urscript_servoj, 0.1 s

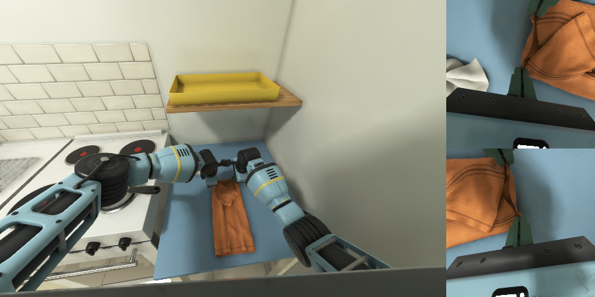R joints 47 -1 -23 65 19 -84 -75, 575 -85 847, 25 20 -95, 96 10 27, 2. L joints 86 6 -110 61 76 -53 -22, 565 20 846, 28 -10 -96, -96 -9 -27, 2. Torso joints 514. Base. Head -3 40. Camera 102 -4 1448, 76 -4 -64, -5 -100 0
servoj([0.8201, -0.0170, -0.4087, 1.1388, 0.3339, -1.4587, -1.3082]) # right
rq_move(250) # right
servoj([1.5023, 0.1033, -1.9242, 1.0624, 1.3278, -0.9174, -0.3775]) # left
rq_move(249) # left
set_torso([0.514])
set_base([0.000, 0.000, 0.0000])
set_head([-0.0481, 0.7002])

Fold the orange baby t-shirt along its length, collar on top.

servoj([0.7858, -0.0015, -0.4135, 1.2421, 0.3253, -1.5040, -1.2854]) # right
rq_move(252) # right
servoj([1.5348, 0.1401, -1.9334, 1.1704, 1.2830, -0.9255, -0.3019]) # left
rq_move(251) # left
set_base([0.000, 0.000, 0.0001])
